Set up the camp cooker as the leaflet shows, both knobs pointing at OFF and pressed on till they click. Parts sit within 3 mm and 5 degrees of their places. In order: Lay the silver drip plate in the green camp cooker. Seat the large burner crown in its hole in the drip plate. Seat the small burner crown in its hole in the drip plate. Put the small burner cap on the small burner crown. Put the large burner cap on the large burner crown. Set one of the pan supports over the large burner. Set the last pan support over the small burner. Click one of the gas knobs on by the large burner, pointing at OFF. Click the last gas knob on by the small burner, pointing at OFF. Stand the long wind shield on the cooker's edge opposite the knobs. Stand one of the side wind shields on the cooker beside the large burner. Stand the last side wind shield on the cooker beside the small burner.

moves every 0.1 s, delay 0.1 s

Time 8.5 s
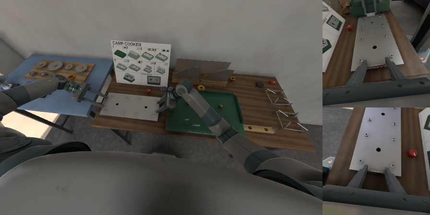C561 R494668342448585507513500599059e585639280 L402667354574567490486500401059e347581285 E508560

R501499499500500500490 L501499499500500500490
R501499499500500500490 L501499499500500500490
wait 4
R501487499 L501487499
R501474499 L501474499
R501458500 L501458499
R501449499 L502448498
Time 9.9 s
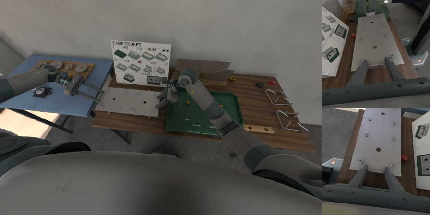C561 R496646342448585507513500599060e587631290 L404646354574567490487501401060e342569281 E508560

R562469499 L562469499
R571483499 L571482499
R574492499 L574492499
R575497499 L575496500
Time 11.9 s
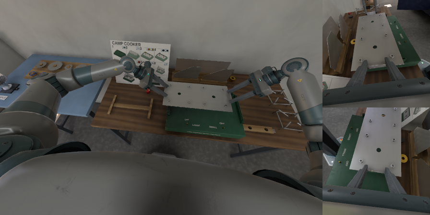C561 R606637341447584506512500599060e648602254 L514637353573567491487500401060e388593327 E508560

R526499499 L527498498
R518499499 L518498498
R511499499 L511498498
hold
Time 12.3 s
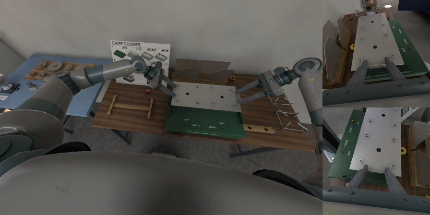C561 R615637341447584507513500599060e649600253 L523637353573567491487500401060e394594330 E508560

R502499499
hold
hold
R498503492 L498502490
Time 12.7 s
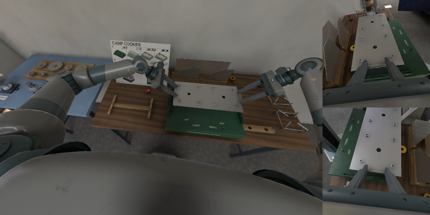C561 R616638340447585507513500599060e649600253 L524637353574567491487500401060e395594330 E508560

R497507485 L497506482
R496512477500500499500 L496511475500500499500
R496514476 L496513472
R496516480499500499500 L496516477
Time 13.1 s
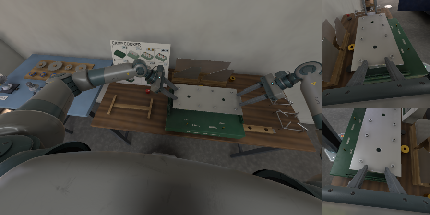C561 R615641335447585507512500599060e651600247 L524641348574567491487501401060e393596328 E508560

R498517486 L498517484
R499517493 L499517491
R499516496 L499515495
R499515498 L499514497
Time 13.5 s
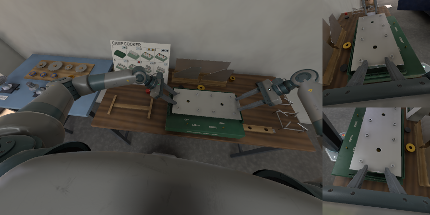C561 R615647332447585506512501599060e651602244 L523647344574567491488500401060e392600325 E508560

R499514498 L499514498
R499516498e494510501 L499517498
R500516499 L500517499
R499511499 L499511499
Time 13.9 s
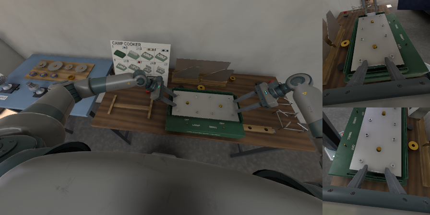C561 R615652332448585506512501599060e649604243 L523652344574566491488500401060e392603324 E508560

hold
hold
R499499499
hold
hold
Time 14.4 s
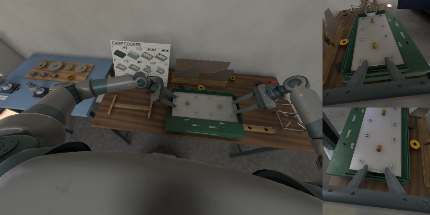C561 R615654332447585506512500599060e649605243 L523653344574567491488500401060e392603324 E508560

hold
hold
R498498500
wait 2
R498498499
L500499498
hold
R498498499
R498499499500500500517 L500499498500501500517
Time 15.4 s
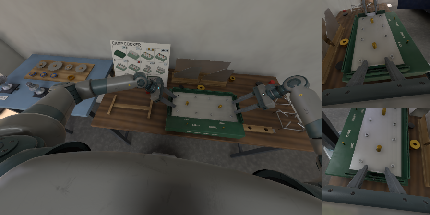C561 R615654332448585506512500599060e649605243 L523653344574567491488500401060e392603324 E508560

hold
R498499499
L499500499500500500500
R499497499 L498498500
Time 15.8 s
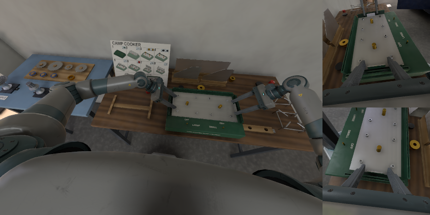C561 R615654332448585506512500599077e649605243 L523653344574567490487500401077e393603324 E508560

R502487499 L495489500
R504475499500501500500 L491476501
R503460502500504500500 L485461503500497500500e484478504
R500450505500508500500 L481450505500493499497e478473502
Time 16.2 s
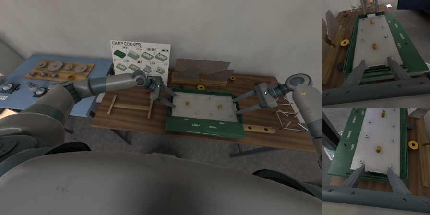C561 R616648332448585507513500599077e650603243 L521648344574567491488500401077e390600324 E508560

R494447511500514500500 L475442509500487499500
R487448516501520500503 L472438512500481499500
R481454522501524501500 L469437514500477499500
R477461525501526501500 L467438516500475498497
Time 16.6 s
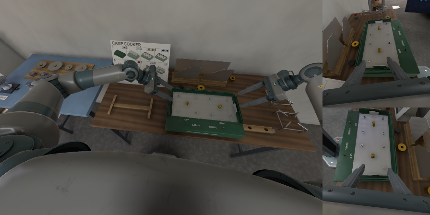C561 R613633337450585516531500595080e653598244 L514630348575566504505500400074e381591323 E508560

R473471530501526501500 L464444518500475498500
R469480533501526501503e488512522 L462453519500476498500
R467488536501525501500 L458468520500478499500
R466493536501524501500 L456482520500480499500
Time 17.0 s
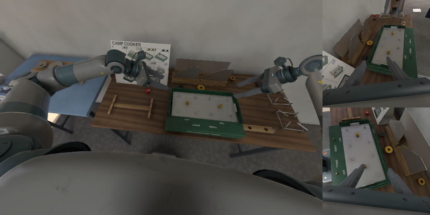C561 R604625349457585531559500581083e650600250 L501614355571565525534500406071e372585319 E508560

R465496538501524501500 L455492520500482499500e471489476
R464497539502525501500 L454497520500483499500e471490474
R464498539502525501500 L449498522500481499500e469489471
R465499538502525501503 L444499524500480499500
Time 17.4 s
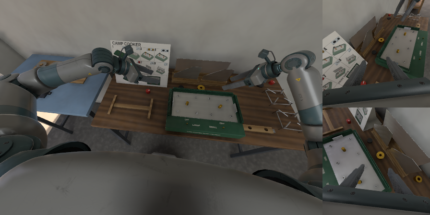C561 R594625359465584541576500566083e644606260 L489613361567564537549499413071e363582311 E508560

R467502536502525500500 L447499522501481499500
R469507533501525500500 L455500518501484500500
R473514530501526500500 L471499511501489500500
R478522527502526500500
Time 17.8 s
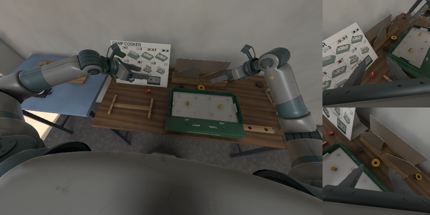C561 R584628372479584550592499540086e634612271 L474613368559564549565499424071e356579303 E508560

R482530523502526500500 L495499502
R486538519502526500500e461532509
R488543516502527500500
R491548513502527500500
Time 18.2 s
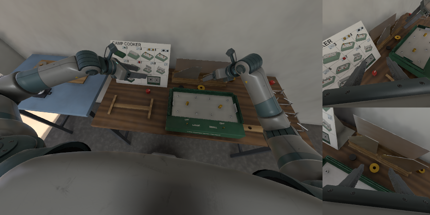C561 R580640378494583556599499512086e623621275 L473613368558564550566500425071e355579302 E508560

R492551512502526500500
R494553511501523500500
R496549511501517500500
R498541510
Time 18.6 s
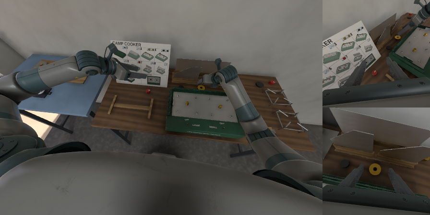C561 R578654382506582556600499491086e612630274 L473613368558564550566500425071e356579302 E508560

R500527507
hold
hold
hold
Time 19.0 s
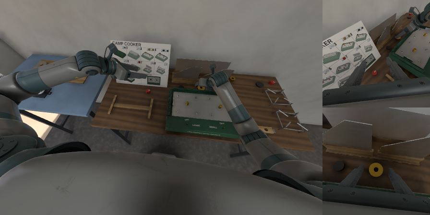C561 R578661384508582556599499487086e609632274 L473613368558564550566500425071e355579302 E508560

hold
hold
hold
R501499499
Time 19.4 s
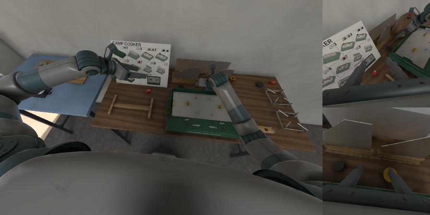C561 R578661384508582556599499487086e609632273 L473613368558564550566500425071e356579302 E508560

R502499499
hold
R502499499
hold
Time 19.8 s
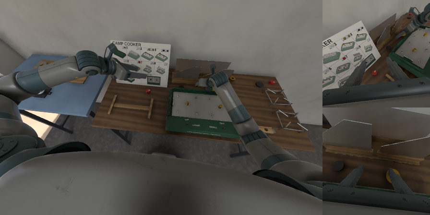C561 R578661384508582557599499487086e609632273 L473613368558564550566500425071e356579302 E508560

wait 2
R511493495497500500500
R521488490494500501500
R531483487492500501500
R534483485490500502500
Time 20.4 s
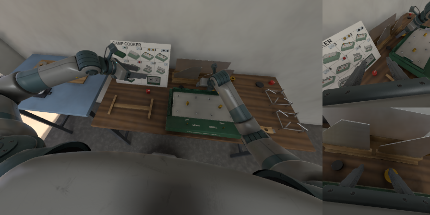C561 R582659382508584554599499487086e613630274 L473613368558564550566500425071e356579302 E508560

R535489485490500502500
R534498487490500502500
R526511492
R516520497495500501500e500501498
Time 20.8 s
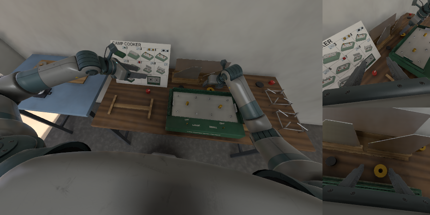C561 R593657378506590544599500487086e619625274 L473613368558564550566500425071e355579302 E508560

R507519500
R503512500
hold
hold
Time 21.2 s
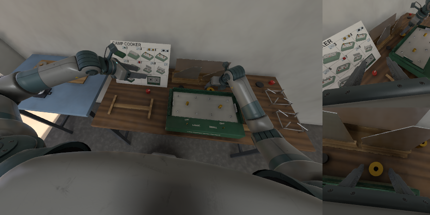C561 R595662378505591542599500487086e618626273 L473613368558564550566500425071e355579302 E508560

hold
hold
R500508502
R500518505
R501525507
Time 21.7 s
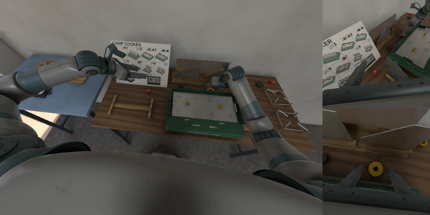C561 R595664379505591542599500487086e617627273 L473613368558564550566500425071e355579302 E508560

R501524507 L500499499
R501517504501500499500
hold
hold
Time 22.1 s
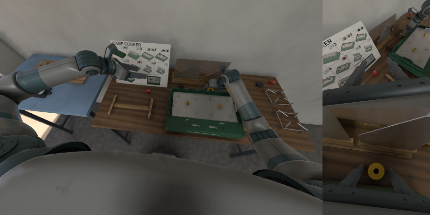C561 R595671381506591542599500487086e616628273 L473613368558564550566500425071e355579302 E508560

R501500499500500500460
R501500499500500500460
R501499499500500500460
R500499500500500500490
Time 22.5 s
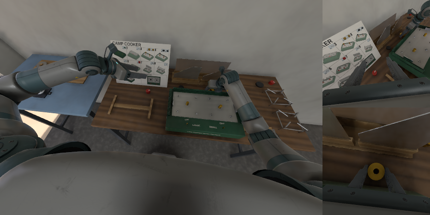C561 R595671381506590542599499487055e616628273 L473613368558564550566500425071e355579302 E508560

R500499499500500500490
R500499499500500500490
R500499499
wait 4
R500488499
R500476499
R501459500
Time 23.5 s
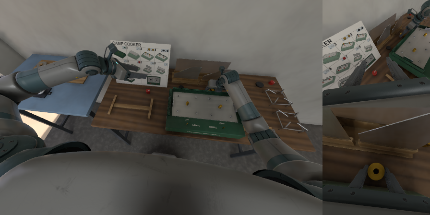C561 R595669381506590542599499487055e616628273 L473613368558564550566500425071e355579302 E508560

R501446499500499500500
R500436499500498500500e515474520
R499431499500497500500e520467522
R498428498500496500500e526458523
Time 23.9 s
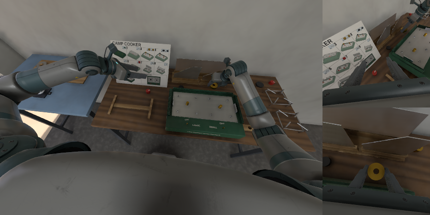C561 R595651381506590542599499489055e620621278 L473613368558564550566500425071e355579302 E508560

R496427496500495500500e528453523
R489430490500493501500e529450520
R480435483500491501500e523456517
R470450475500490500500e519462512
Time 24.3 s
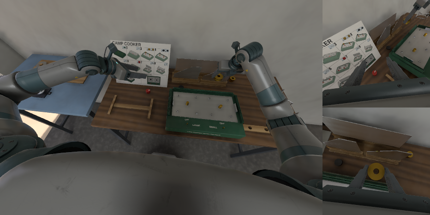C561 R592630379503590543600499495055e629606284 L473613368558564550566500425071e355579302 E508560

R461465470499489500500e513473508
R456480467499489500500e512477505
R454490465499489500500e507485504
R450497462499488501500e500494504
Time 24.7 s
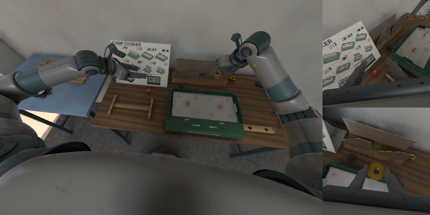C561 R580621370498590543600499506055e633598286 L473613368558564550566500425071e355579302 E508560

R446499459500488501500e498495506
R443500457500487501500e495495509
R444499458500487500500e493495512
R448500461499488500500e493491515
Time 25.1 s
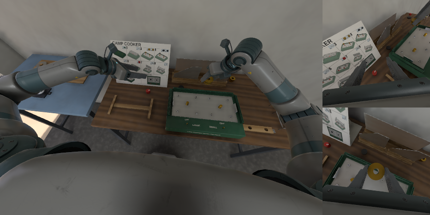C561 R563621358493590543598499519055e632597288 L473613368558564550566500425071e355579302 E508560

R452502464499489501500e491493515
R454510465499489501500e488502512
R455521466500488501500e485514506
R465537472500490500500e488524495
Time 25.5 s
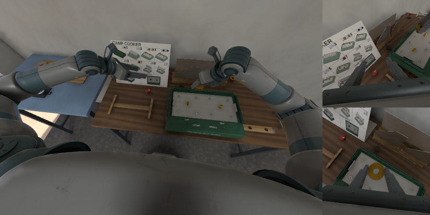C561 R548623348487590541595499531055e629596292 L473613368558564550566500425071e355579302 E508560

R477549482500492500500
R490550490500495500500
R496543495
R500528497
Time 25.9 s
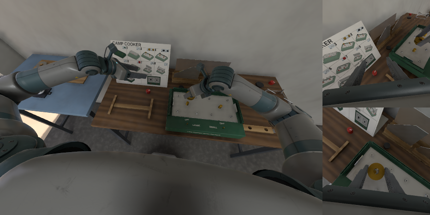C561 R542638343485590540593499538055e627605288 L473613368558564550566500425071e355579302 E508560

R501515498
R501505499
hold
hold
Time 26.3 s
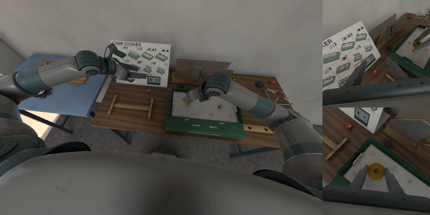C561 R542642343485590540593499538055e628607286 L473613368558564550566500425071e355579302 E508560

hold
R500506498500499500500
R499512498
R500515497
R500513498
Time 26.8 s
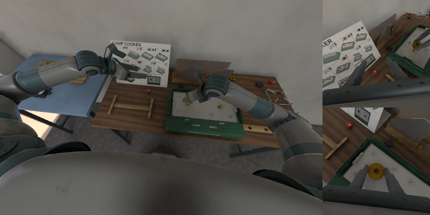C561 R542646343484591540592499539055e627608284 L473613368558564550566500425071e355579302 E508560

R501513498
R500514499
R500515499
R500515499
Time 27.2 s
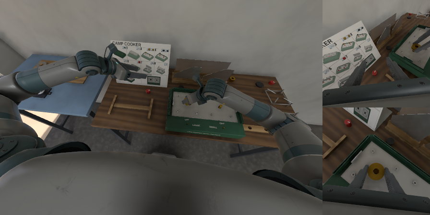C561 R542651343484591539592499538055e627610282 L473613368558564550566500425071e355579302 E508560

R500511499
hold
hold
hold
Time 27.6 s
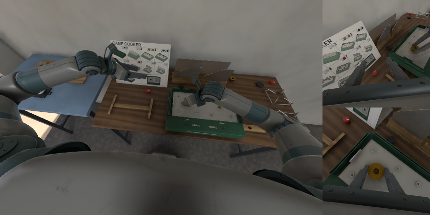C561 R542653343484590540592499539055e627612281 L473613368558564550566500425071e355579302 E508560

hold
hold
R501500499500500500519
hold
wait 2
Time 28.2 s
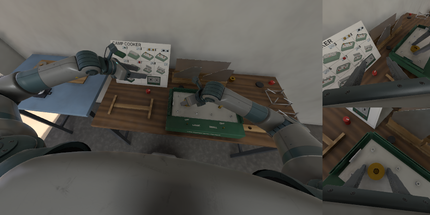C561 R542653343484591539592499539074e627612281 L473613368558564550566500425071e355579302 E508560

R501493498
R501483495
R503470495
R504458496501500501500
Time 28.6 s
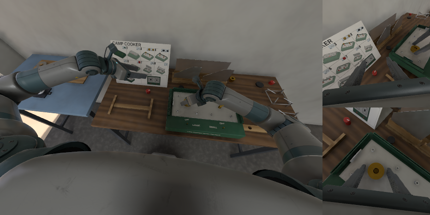C561 R542649342484590540592499538074e628610282 L473613368558564550566500425071e355579302 E508560

R505448501503501502500
R505439509505502502500
R506436517506503503500e504470521
R508436525508504503500e504469521
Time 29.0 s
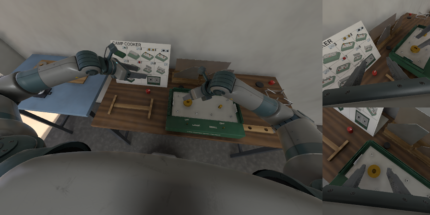C561 R544632344483588544593500537074e629603287 L473613368558564550566500425071e355579302 E508560

R510445532508504503500
R512460536507503503500
R514475541507503503500
R516487546507503503500
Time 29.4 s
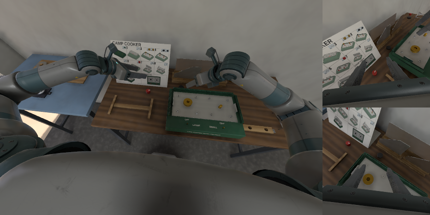C561 R547618355482584551594500534074e631596291 L473613368558564550566500425071e355579302 E508560

R518494549507503502500
R518497548507503502500
R517502547507503502500
R516510547507503502500
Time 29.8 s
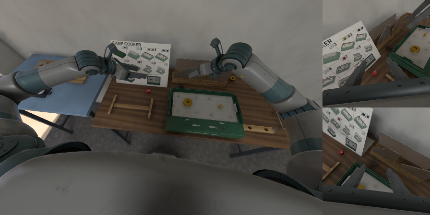C561 R552617370482580557595500530074e631595291 L473613368558564550566500425071e355579302 E508560

R515522544508503502500
R513536538508504503500
R511541529508503502500
R508539520507503502500
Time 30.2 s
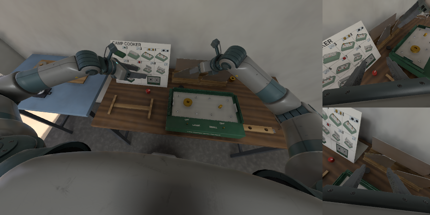C561 R557626383482575563596500527074e630601288 L473613368558564550566500425071e355579302 E508560

R505529513
hold
R501508502
hold
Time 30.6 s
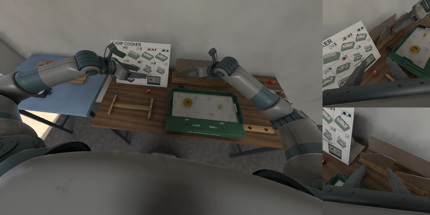C561 R558633387482573566597500526074e629605285 L473613368558564550566500425071e355579302 E508560

hold
hold
hold
B500497500
B498490500
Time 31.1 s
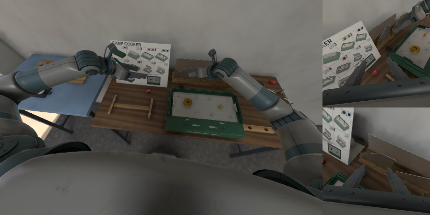C561 R558634387482572567597500526074e630606285 L473613368558564550566500425071e356579302 E508560

B496479500
B494467501
B493457501
B491448501
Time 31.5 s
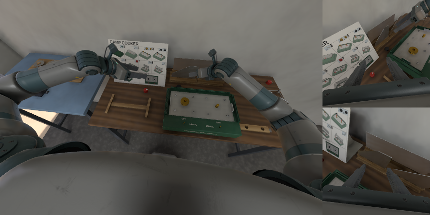C561 R559633386483573567597500525074e634605283 L474613368559564550566499424071e360579301 E508560

B490442501
B489437501
B488435501
B488434501
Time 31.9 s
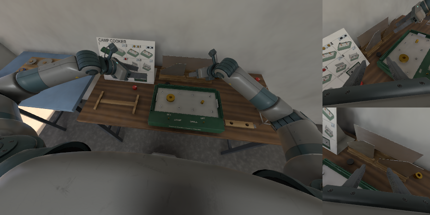C561 R558634387482572567597500525074e633606283 L473613368558564550566500425071e359579301 E508560

B489435501
B490438501
B490444501
B491451500
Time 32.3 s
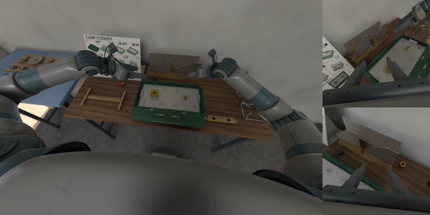C561 R558634387482572567597500526074e628606285 L472613368558564550566500425071e354579302 E508560

B493460500
B495469500
B496480500
B498491500
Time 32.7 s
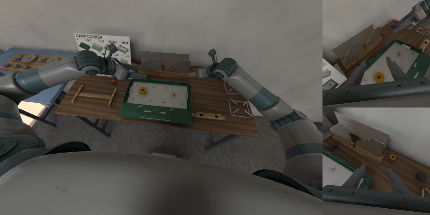C561 R557634387482572567597500526074e628606285 L472613369558564551566500425071e354579302 E508560

hold
hold
hold
hold
